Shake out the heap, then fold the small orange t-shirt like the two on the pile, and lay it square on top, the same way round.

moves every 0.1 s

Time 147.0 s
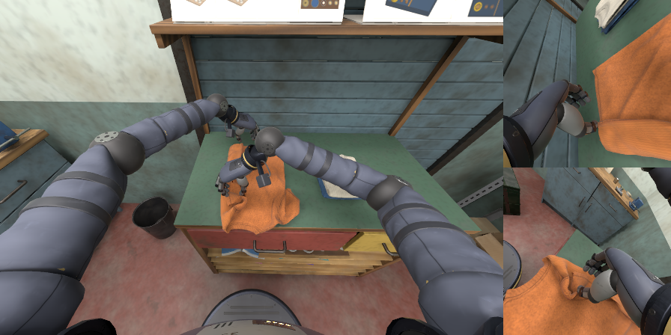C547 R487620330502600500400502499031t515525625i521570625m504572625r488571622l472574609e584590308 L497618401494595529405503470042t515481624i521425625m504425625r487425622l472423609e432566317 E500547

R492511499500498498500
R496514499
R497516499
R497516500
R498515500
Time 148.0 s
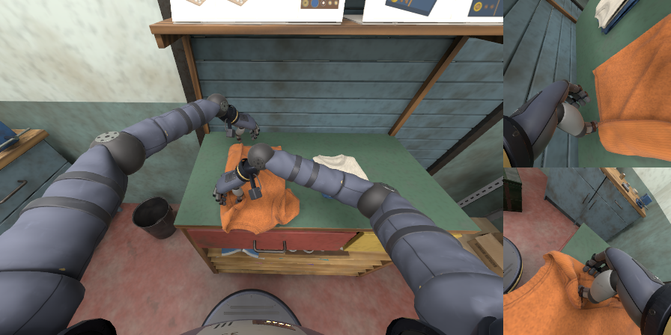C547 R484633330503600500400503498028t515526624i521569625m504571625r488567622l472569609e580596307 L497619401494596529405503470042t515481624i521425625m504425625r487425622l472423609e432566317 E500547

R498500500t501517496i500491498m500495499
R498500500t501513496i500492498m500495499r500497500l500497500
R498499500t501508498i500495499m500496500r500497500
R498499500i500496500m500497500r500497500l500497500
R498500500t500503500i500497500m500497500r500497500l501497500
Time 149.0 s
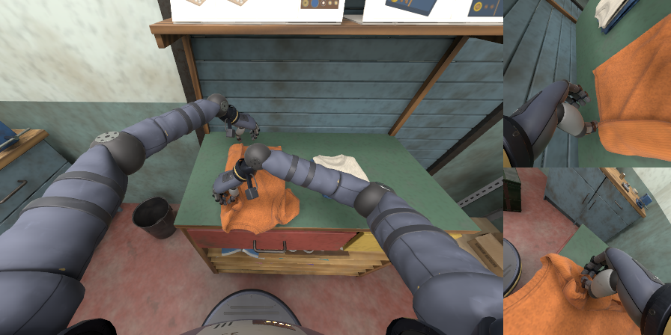C547 R482633330503600500400503498001t517543621i521558624m504560624r488559622l473560609e578596308 L497619401494595529405503470042t515481624i521425625m504425625r487425622l472423609e432566317 E500547

R499500500m500498500l500498500
R499500500t500506498i500494498r500498500
R499499500m500498500l500498500
R499499500t500507498i499493498r500498500
R499500500m500498499l500499500
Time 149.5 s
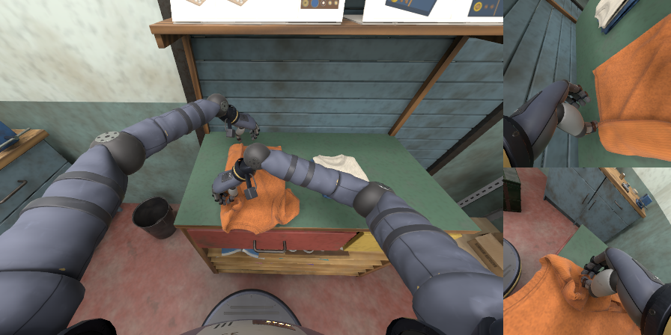C547 R481632330503600500400503498000t516544621i521558625m504558624r488556622l472558609e578596308 L497618401494595529405503470042t515481624i521425625m504425625r487425622l472423609e432566317 E500547

Rl500499500
Rt500508497i500492497m500497499r500498500l500498500
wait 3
R502497500500500501500
R504493500500500502500
R507489501500500503500
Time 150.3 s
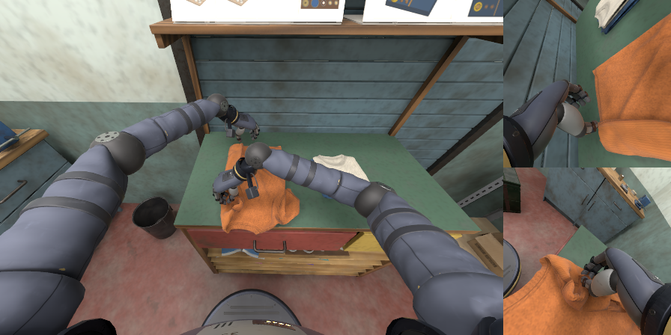C547 R482631330502600500400502498000t516544622i521558625m504558624r488554622l472556609e579596307 L497619401494595529405503470042t515481624i521425625m504425625r487425622l472423609e432566317 E500547

R509486501500500504500
R510484501500500504500e514494498
R510484501500500504500e514494498
R508486501500500504500
R506490501500500503500
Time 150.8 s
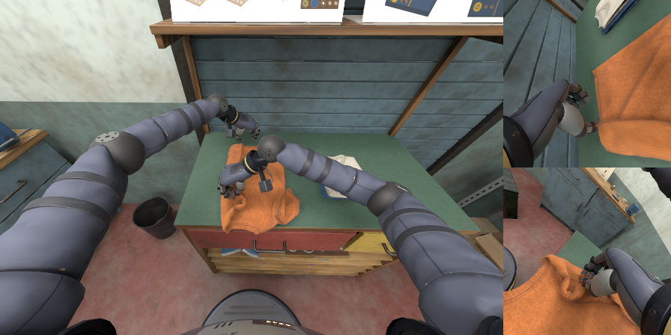C547 R486623330494600501400494498000t516544622i521558625m504558624r488554622l472556609e585594306 L497619401494595529405503470042t515481624i521425625m504425625r487425622l472423609e432566317 E500547

R504495501
hold
hold
hold
R504500501499499502500
R509499502499499503500
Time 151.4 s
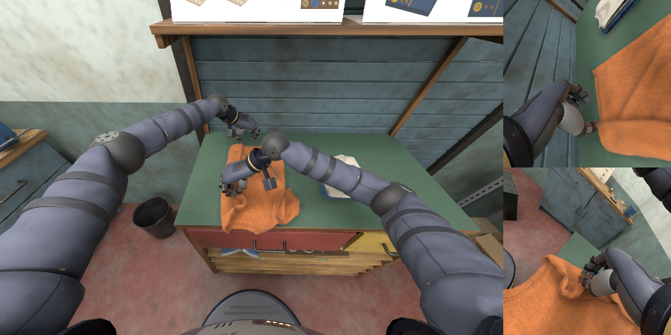C547 R488622331492600500400492498000t516544622i521558625m504558624r488554622l472556609e587594305 L497619401494595529405503470042t515481624i521425625m504425625r487425622l472423609e432566317 E500547

R513499503500499505500
R515499504500498506500
R517499505500497506500
R518499506500497506500
R517500506499497506500
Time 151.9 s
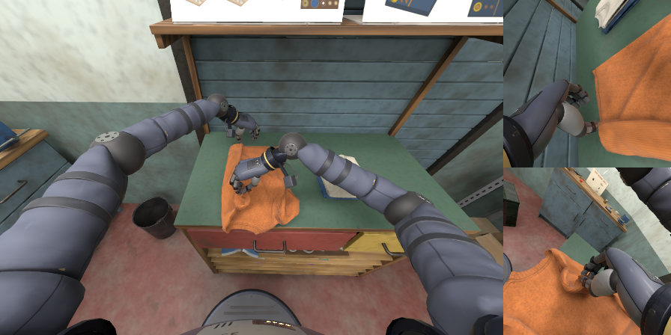C547 R496621333481598500402481494000t516544622i521558625m504558624r488554622l472556609e595596300 L497619401494595529405503470042t515481624i521425625m504425625r487425622l472423609e432566317 E500547

R516500505499497506500
R516502506499497507500
R516506506499497507500
R515509507499497506500
R515512508499496506500
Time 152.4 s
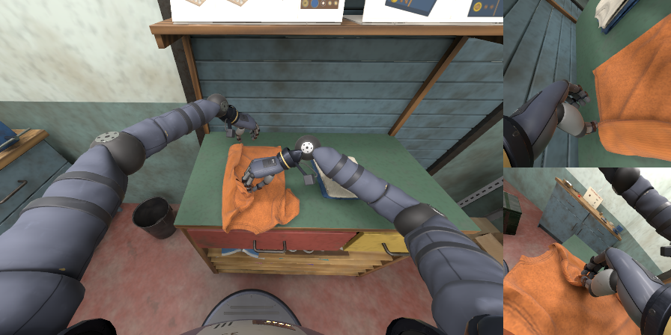C547 R504623337469595496406469488000t516544621i521558625m504558624r488554622l472556609e600600294 L497619401494595529405503470042t515481624i521425625m504425625r487425622l472423609e432566317 E500547

R514513507499496506500
R512513506499496506500
R510511505500497505500
R508509504500498503500
hold
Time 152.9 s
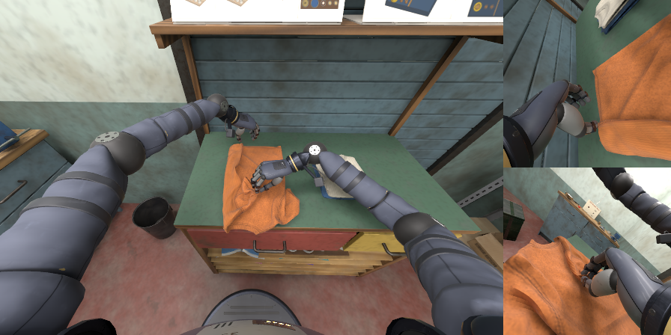C547 R510630340460591493410459483000t516544621i521558625m504558624r488554622l472556609e601604291 L497619401494595529405503470042t515481624i521425625m504425625r487425622l472423609e432566317 E500547

R501501501
R500500500500500500500
hold
hold
R499499500
R495494498500501498500
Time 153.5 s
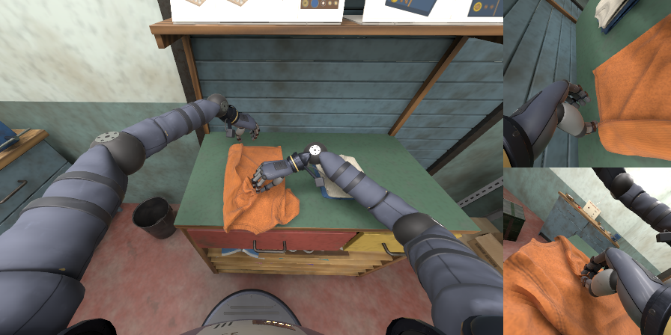C547 R510630340460591493410459483000t516544621i521558625m504558624r488554622l472556609e600604291 L497619401494595529405503470042t515481624i521425625m504425625r487425622l472423609e432566317 E500547

R491489496500502496500
R487484495501504494500e502488508
R483480494501505493500e500485511
R481478493501505493500e497485513
R480478492501505493500
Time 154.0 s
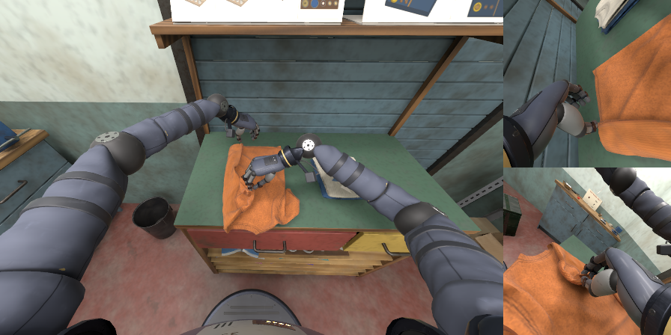C547 R503621337470595497405470489000t516544621i521558625m504558624r488554622l472556609e600598296 L497619401494595529405503470042t515481624i521425625m504425625r487425622l472423609e432566317 E500547

R480480493501505493500
R480483493501505493500
R479487493501504493500
R478489494500504494500
R475490494500503494500
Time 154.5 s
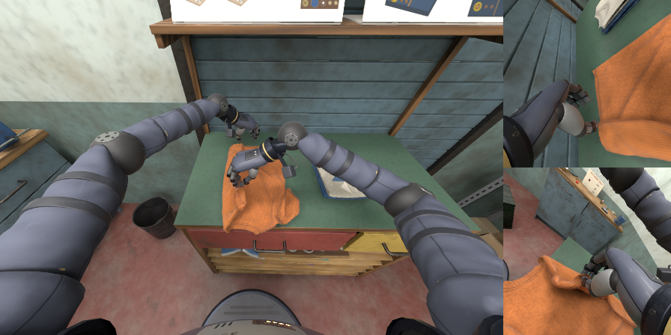C547 R492613334483599500402483497000t516544621i521558625m504558624r488554622l472556609e593591304 L497618401494595529405503470042t515481624i521425625m504425625r487425622l472423609e432566317 E500547

R474491494500503493500
R473492495500503493500
R473492496500503494500
R475493496500503495500
R478494496501503495500
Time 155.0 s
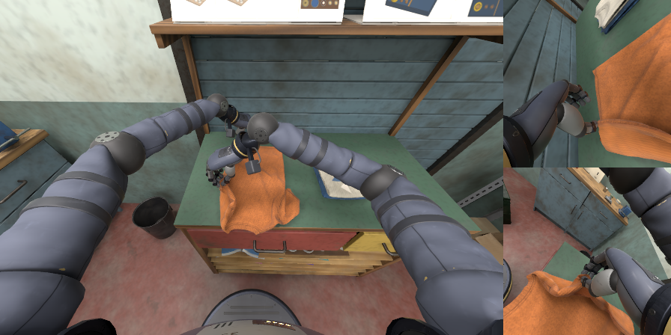C547 R478608331495600500400495503000t516544622i521558625m504558624r488554622l472556609e578585313 L497618401494595529405503470042t515481624i521425625m504425625r487425622l472423609e432566317 E500547

R482495497501502496500
R487496498500501498500
R493498498500501499500
hold
hold
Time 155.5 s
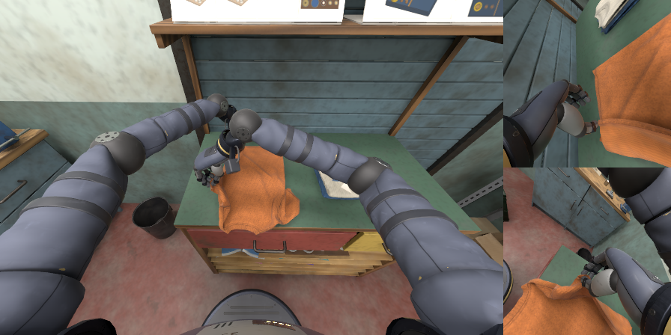C547 R472607330499600501400499506000t516544622i521558625m504558624r488554622l472556609e571582315 L497619401494595529405503470042t515481624i521425625m504425625r487425622l472423609e432566317 E500547

hold
hold
R505502500500500501500
R511503499500500503500
R517504499500500505500
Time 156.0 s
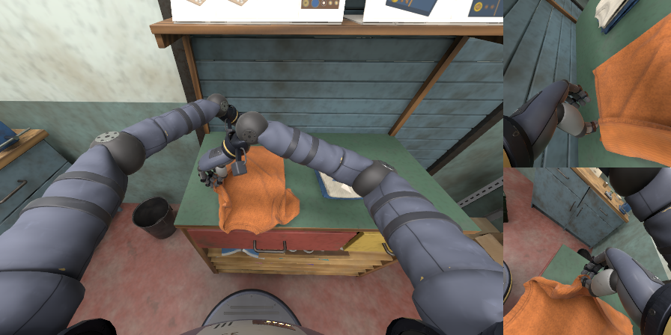C547 R475608330496600501400496506000t516544622i521558625m504558624r488554622l472556609e574583314 L497619401494596529405503470042t515481624i521425625m504425625r487425622l472423609e432566317 E500547

R520506499500499506500
R521507498500500506500
R521507498500500506500
R521508499500500506500e527510485
R520509500500500506500e526509484
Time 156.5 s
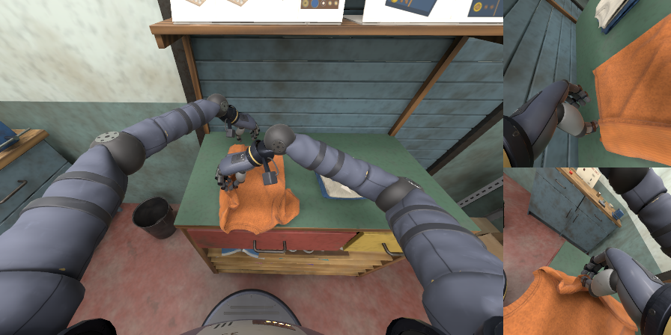C547 R486612329485599501401484505000t516544621i521558625m504558624r488554622l472556609e588590307 L497619401494595529405503470042t515481624i521425625m504425625r487425622l472423609e432566317 E500547

R519511500500500507500e524511483
R518513500500499507500
R517515501500499507500
R517517501500499507500
R517519500500499507500
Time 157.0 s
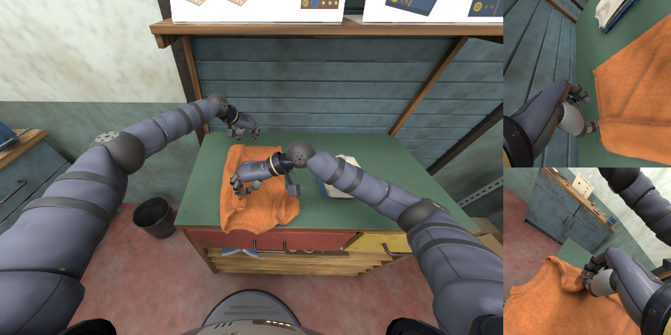C547 R496620330471596501404471504000t516544621i521558625m504558624r488554622l472556609e600597297 L497619401494595529405503470042t515481624i521425625m504425625r487425622l472423609e432566317 E500547

R517519501501499507500
R515519501501499507500
R513517501500499506500
R510513501500499505500
R508510501500499504500
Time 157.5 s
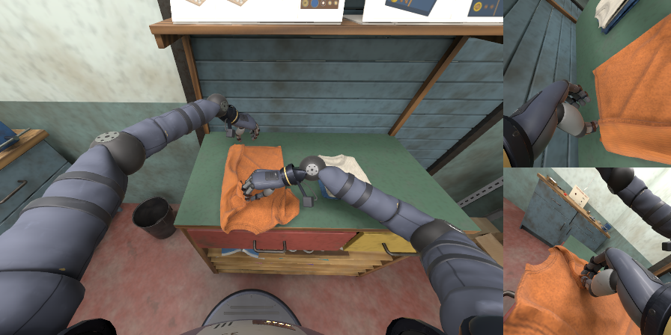C547 R502628330460592501408460502000t516544621i521558625m504558624r488554622l472556609e607603286 L497619401494595529405503470042t515481624i521425625m504425625r487425622l472423609e432566317 E500547

R505506500
hold
hold
hold
R500501500500500498500
R500502501500500495500
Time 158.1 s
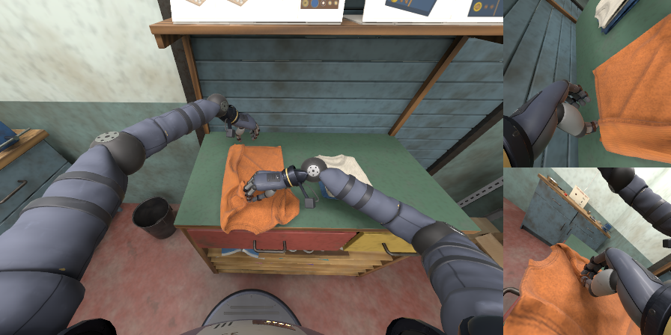C547 R503630330461592501408461502000t516544621i521558625m504558624r488554622l472556609e607604285 L497619401494595529405503470042t515481624i521425625m504425625r487425622l472423609e432566317 E500547

R500502502500500493500t500503499i499494499m500499500r500502500l500501500
R501502502500500493500t499494502i499500500m500502501r500506500l500506500
R503501501500500493500t499488503i500504500m500504501r500508500l500507500
R504500501500500494500t499487502i501505500m500505501r500507500l500507500
R504499501500500495500t500489501i501506500m500505500r500506500l500506500
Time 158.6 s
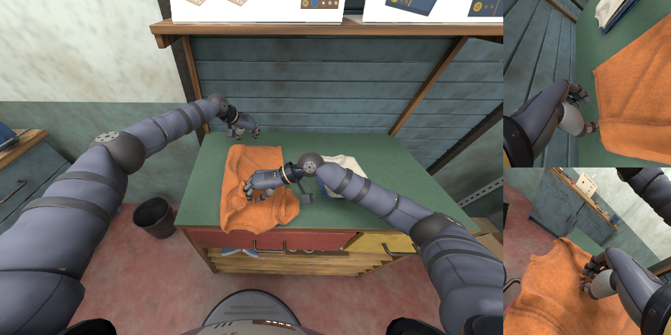C547 R505631331473596501404473501015t515532624i521562625m504562625r488562622l472564609e606600289 L497619401494595529405503470042t515481624i521425625m504425625r487425622l472423609e432566317 E500547

R504500500500500495500t500495500
R504500500500500495500t500495500i500505500m500505500r500505500l500505500
R505500500500500496500r500504500l500504500
R506500501500500496500t500495500i500505500m500505500r500505500l500505500
R507500501500500496500t500496500m500504500r500504500l500504500
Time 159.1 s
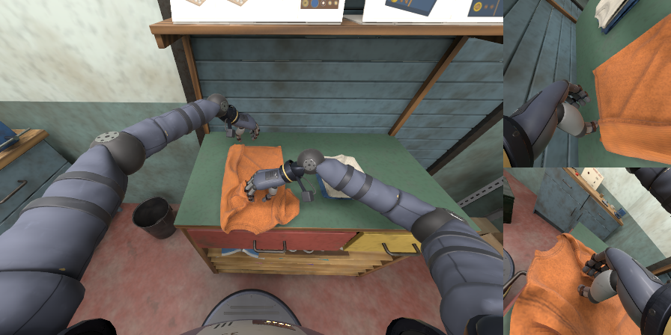C547 R508631331481598501402481501029t515525624i521569625m504569625r488569622l472571609e607598291 L497619401494595529405503470042t515481624i521425625m504425625r487425622l472423609e432566317 E500547

R507500501500500496500t500495500i500505500m500505500r500504500l500505500
R506500500500500496500r500503500
R507499500499500496500
R508499500499501496500r500501500l500501500
R509499500500501496500t500499500
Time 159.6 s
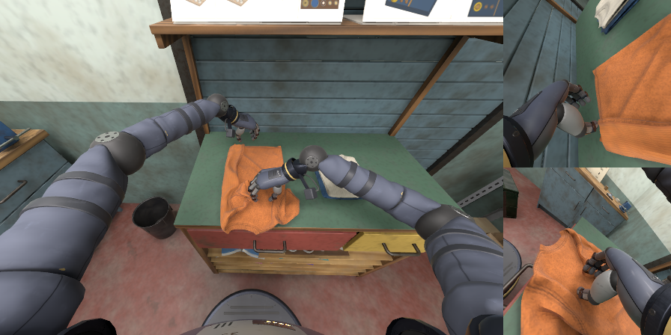C547 R513631332489599500401489502037t515521624i521573625m504573625r488573622l472575609e608596291 L497619401494595529405503470042t515481624i521425625m504425625r487425622l472423609e432566317 E500547

R509499500500501496500i500501500m500501500r500501500l500501500
R510499500500501496500
R510499500500501496500t500499500r500501500l500501500
R510498501500501497500
R511497503500502498500
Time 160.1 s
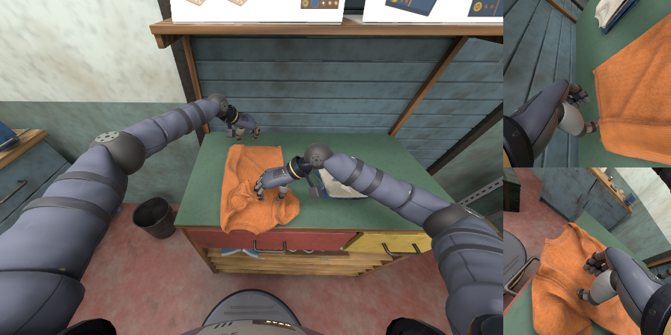C547 R519630332495600501400495505039t515520624i521574625m504574625r488574622l472576609e610593291 L497619401494595529405503470042t515481624i521425625m504425625r487425622l472423609e432566317 E500547

R512494506501503498500
R512489509501503498500t500499500i500501500m500501500r500501500l500501500
R511483512502504498500e505487502
R511478515502505499500e506484503
R511475516503506499500e505486503
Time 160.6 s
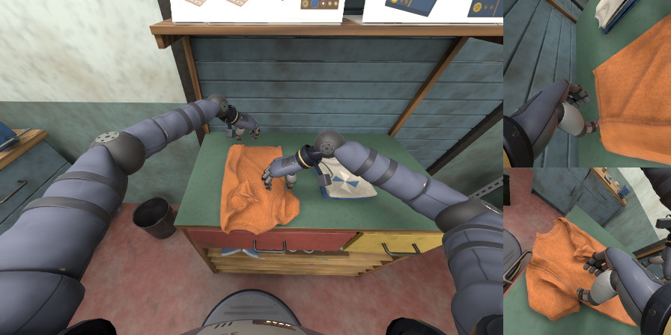C547 R525622339498600504401498513040t514519624i521575625m504575625r488575622l472577609e613587291 L497619401494595529405503470042t515481624i521425625m504425625r487425622l472423609e432566317 E500547

R510476516503506499500
R508479513502504499500
R507485510501503499500
R504492505501502500500
R501497501
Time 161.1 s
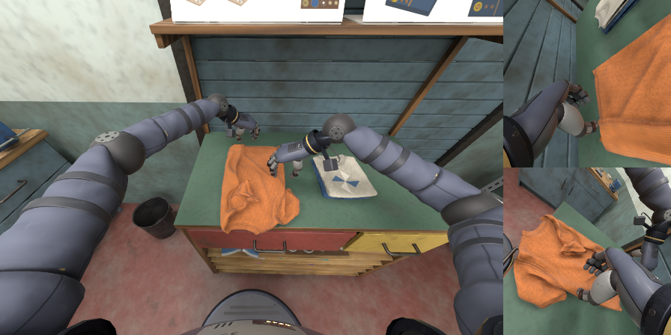C547 R529613344500600507402498519040t514519624i521575625m504575625r488575622l472577609e614583292 L497618401494595529405503470042t515481624i521425625m504425625r487425622l472423609e432566317 E500547

hold
hold
R504500507500501500500 L498498491499500500500
R508500514501502500500 L497497480498501500500
R511500518 L495496472497501500500e473492494
R514501522501502500500 L494496466497501500500e471489493
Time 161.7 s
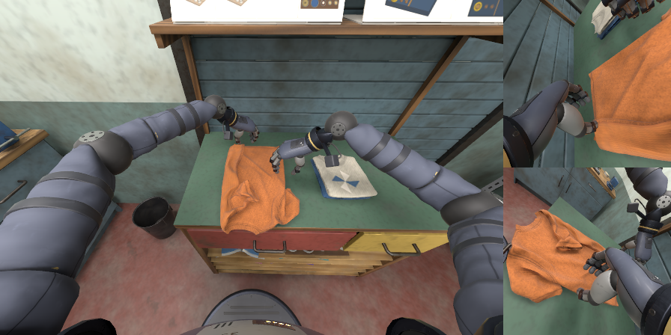C547 R532613349500600508402498521040t514519624i521575625m504575625r488575622l472577609e614583292 L496618393494596527404502471042t515481624i521425625m504425625r487425622l472423609e424564316 E500547

R517501525501503500500 L493495463496501500500e469490490
R518501527502503500500 L494495460496501500500e470490489
R517501529502503500500 L495495457495502500500e473490489
R516500529502503500500 L496494457495502500500e476491489
R514500528502503500500 L497495457495502500500e480492490
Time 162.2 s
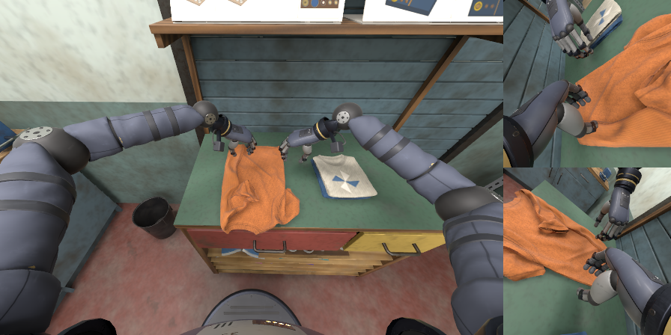C547 R541614365500599510403497526040t514519624i521575625m504575625r488575622l472577609e612582295 L492615371494598520404500473042t515481624i521425625m504425625r487425622l472423609e408558310 E500547

R511501526 L499496458495502500500e482494490
R505501524501502500500 L503497463495502500500e488496493
R501502521501502500500 L507499467495502500500e495496497
R497503519502501500500 L512499470495503500500
R495504518 L517500473495504500500
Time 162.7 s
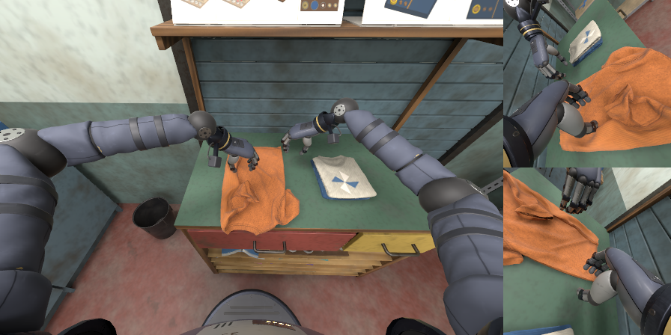C547 R544616378500599512404496529040t514519624i521575625m504575625r488575622l472577609e606582300 L495615350495599512403498478042t515481624i521425625m504425625r487425622l472423609e403557307 E500547

R493507519 L524501475495505500500
R492508520501501500500 L529501478495505500500
R492510520501501501500 L532502480495505500500e524499512
R492511520 L534502481496506499500e526500512
R492512520 L535502483496506499500
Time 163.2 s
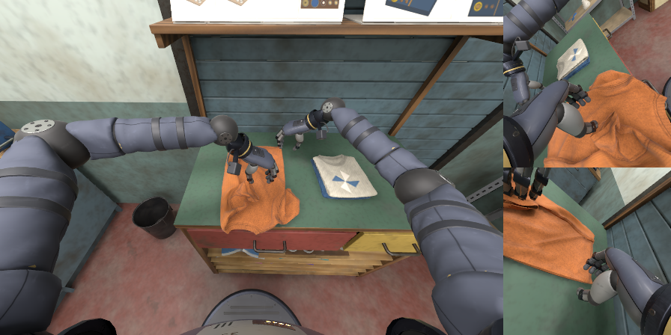C547 R539620389499599513405495530040t514519624i521575625m504575625r488575622l472577609e595582307 L511614338496600504401497488042t515481624i521425625m504425625r487425622l472423609e413556312 E500547

R492511520501500500500 L534503485496505500500
R492512518 L531503488498504500500
R493511516501501500500 L528503491499503500500
R495510513 L525505493499502500500
R496508511501500500500 L523507494500502499500e521502505
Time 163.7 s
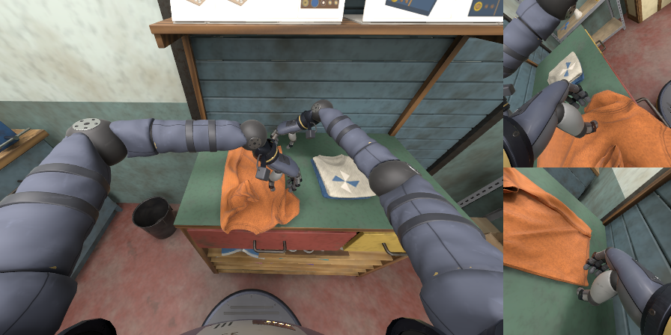C547 R536626398499599514405495530040t514519624i521575625m504575625r488575622l472577609e583582312 L528616332496600500400496495042t515481624i521425625m504425625r487425622l472423609e428558317 E500547

R497506508 L522510496
R498503505 L521511497500501500500
R499501502 L520512497500501500500
L518512498
L514510498500501500500
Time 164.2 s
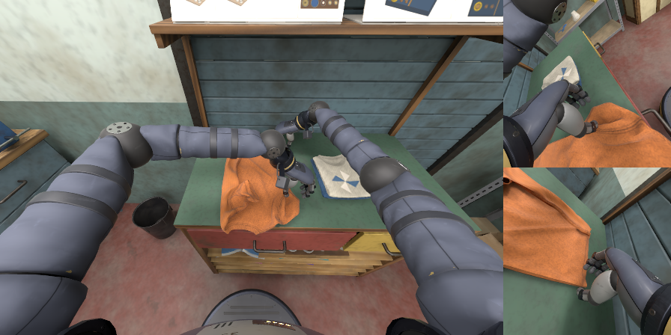C547 R534628401499599515405494530040t514519624i521575625m504575625r488575622l472577609e579581314 L539623330496600500400496497042t515481624i521425625m504425625r487425622l472423609e439562319 E500547

L511507499
L506503500
R500500500 L501501500
L500500499
hold
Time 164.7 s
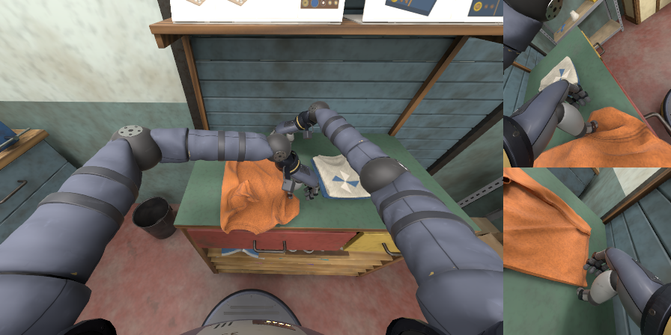C547 R535628401499599515405494530040t514519624i521575625m504575625r488575622l472577609e579581314 L542625330496600500400496498042t515481624i521425625m504425625r487425622l472423609e442563319 E500547

R500500500 L500501500
R500503500 L500504501
R500506500 L501508502
R499508500 L501512502
R499509500 L501514503
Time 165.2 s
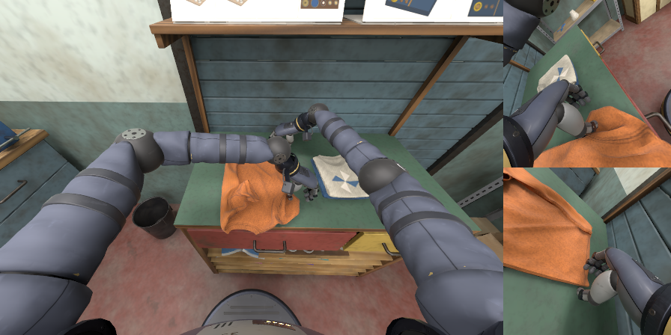C547 R534630401499599514405494530040t514519624i521575625m504575625r488575622l472577609e578582313 L542628330496600500400496498042t515481624i521425625m504425625r487425622l472423609e443566319 E500547

R500509500 L501513503
R500508500 L501512502e504503500
R499507500 L500510501e503501500
R499505500 L500508500e499504499
R500504500 L500507499
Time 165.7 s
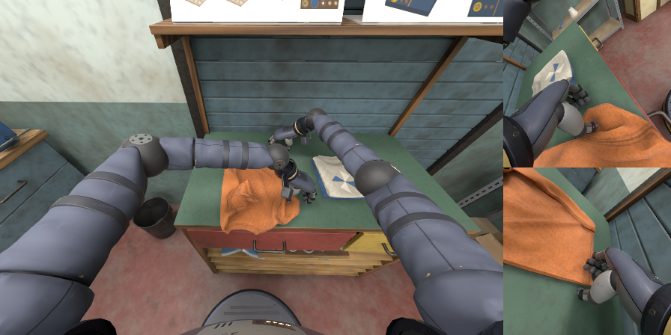C547 R534635401499599515405494530040t514519624i521575625m504575625r488575622l472577609e576583313 L543635331496600500400496498042t515481624i521425625m504425625r487425622l472423609e444569318 E500547

R500503499 L500504500
Rt501499500 L500503500
R501503500 L500503500500500500500
Rt502499501
Ri500501500r500498500l500498500 Lt500499500r500503500l500503500
Rt502504500i499498500m500499500r500495500l500495500 Lt500494499i500502500m500501500r500506500l500506500
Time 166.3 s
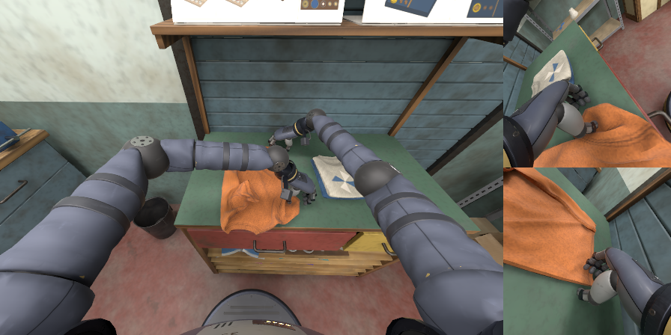C547 R534635401499599515405494530041t514519624i521575625m504575625r488575622l472577609e576583314 L543635331497600500400497498041t515482624i521426625m504425625r487425622l472423609e444570319 E500547

Rt502510499i499495500m500497500r500495500l500495500 Lt501489498i500505499m500503499r500505500
R500503501t502515497i500492499m500495499r500496500l500496500 Lt501484497i500508499m500504499
R499503501500500501500t502517497i500492499m500495499r500497500l500497500 Lt501485497i500509499m500504499r500502500
R497502501t502514497i500494499m501495499r500497500l500497500 L498502501t501489498i500508499m500504500r500502500l500502500
Rt500492502i500503501m500501501r500500499l501500500 Li500507499m500504500r500503500l500503500
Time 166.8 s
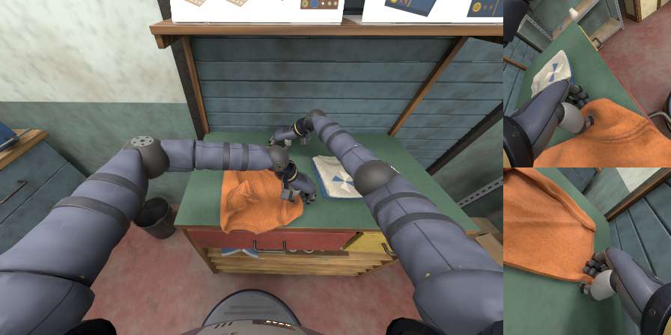C547 R534635401498599515405494530017t516536621i521566624m504569624r488568622l472570609e576584314 L543635331497600500400497498018t516464621i521432624m504430624r488431622l472429609e444570318 E500547

R500501500t499495502i500501501m500500501r500496500l500496500 Li500506499m500504500r500504500l500504500
R500501500t500501500i500498500m500498500 Lt500497500i500505500m500504500r500504500l500504500
R499502500t501510498i500493499m500496499 L500501500t500499500r500504500l500504500
Rt501512497i500493499m500495499r500498500l500498500 Lt500498500i500503500m500503500r500503500l500503500
Ri500494498r500498500l500498500 L500501500i500503499r500503500l500503500
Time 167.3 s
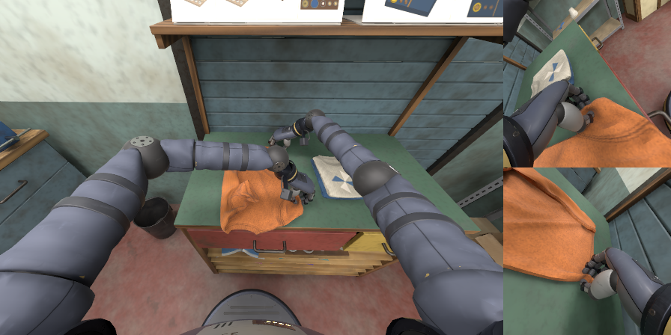C547 R533635401498599515405493530010t516540621i521563624m504566624r488564622l472566609e575584314 L543635331497600500400497498010t516461621i521438624m504436624r488437622l472435609e444570318 E500547

R500501500t500506498i500494498m500496499r500497500l500497500 Lt500498500i500504499m500502500r500503500l500503500
R500501501i500495499r500497500l500497500 L501501500t500495499i500504499m500502500
R499500501t500501500i500497500m500498500 Lt500494498i500504499m500503499r500502500
R499501501t500502500i500496500m500498500r500498500 Lt500493498i500504499m500503499r500502500l501502500
R498501501t500502500l501498500 Lm500503499
